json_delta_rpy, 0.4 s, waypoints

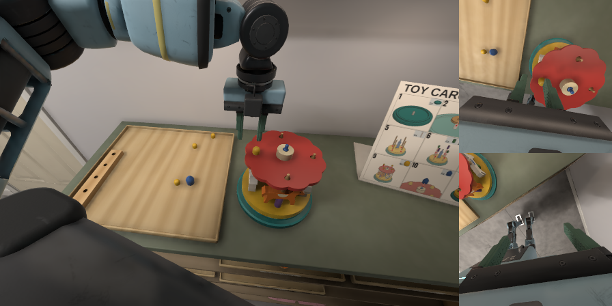R 300 -247 364, 0 0 -100, 0 -100 0, 110. L 498 116 213, 0 0 -100, 28 -96 0, 33. Base. Head 23 46. Camera 175 31 491, 64 27 -72, 39 -92 0

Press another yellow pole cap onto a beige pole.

{"right": {"position": {"x": 0.3, "y": 0.5, "z": -0.1}}, "left": {"position": {"x": 47.8, "y": 126.4, "z": -84.4}, "rotation": {"roll": 0.1, "pitch": 0.1, "yaw": 0.0}}}
